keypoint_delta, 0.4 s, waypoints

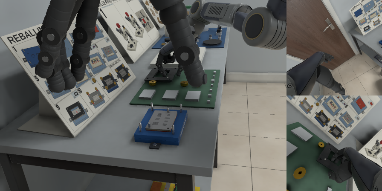R 68 366 992, 0 100 0, -96 0 28, 34, tips 15 22 124, 24 71 126, 6 72 125, -10 40 66, -21 39 60. L -20 88 248, 0 100 0, 96 0 -29, 96, tips 15 12 123, 21 -106 124, 4 -106 125, -13 -107 122, -28 -104 102. Base. Camera 390, -4 41 91, 100 9 0

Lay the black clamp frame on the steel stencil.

R500500500488499504512499497t500507500i500492500m500493500r500500500l500500500 L500500500500500500500500500 B500500500
